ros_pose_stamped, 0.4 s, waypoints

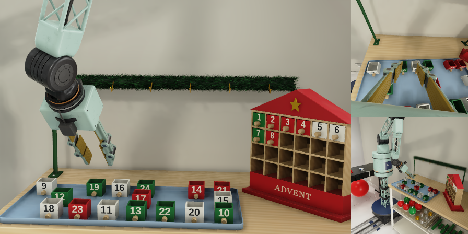R 533 50 128, 17 67 -72, 97 -22 2, 54. Base. Camera 796 -1362 448, -4 99 -15, 100 4 1
pose: {position: {x: 0.5333, y: 0.0495, z: 0.1280}, orientation: {x: -0.723, y: -0.581, z: -0.298, w: 0.225}}
gripper: {position: 0.0541}
base: {forward: 0.0000, left: 0.0000, turn_left: 0.000}

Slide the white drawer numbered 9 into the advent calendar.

pose: {position: {x: 0.3807, y: 0.0516, z: 0.0844}, orientation: {x: -0.662, y: -0.649, z: -0.268, w: 0.260}}
base: {forward: 0.0000, left: -0.0002, turn_left: 0.000}
